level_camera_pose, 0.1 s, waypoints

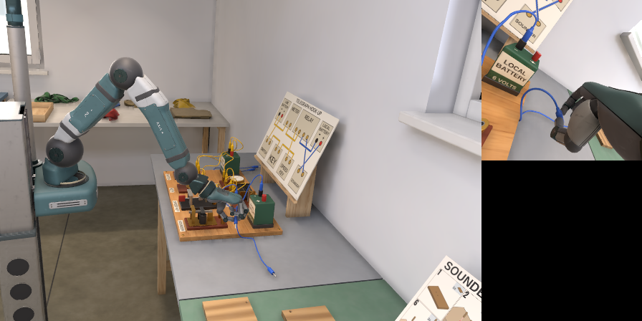R 35 666 1277, 32 95 -3, 94 -32 -13, 2, tips 18 34 107, 18 56 108, 7 45 63. Base. Camera 755, 2 33 94, 100 -7 0
R509666569532595497594468487002t500500500i500500500m500500500 B500500500

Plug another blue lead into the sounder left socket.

R506666577536593512591469472000t501513493i503487492
